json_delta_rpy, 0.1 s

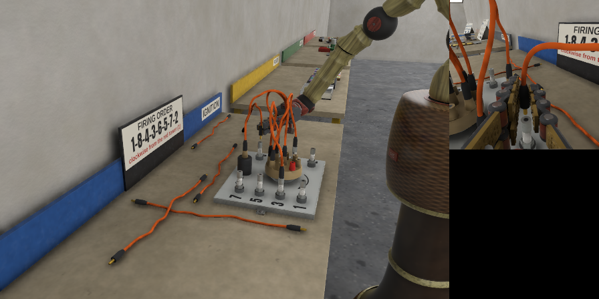R 613 -170 142, 69 71 -13, 71 -70 -1, 13. Base. Camera 787 1130 572, -2 -93 -37, -100 2 1

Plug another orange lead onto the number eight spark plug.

{"arm": {"grip": 0.00}}
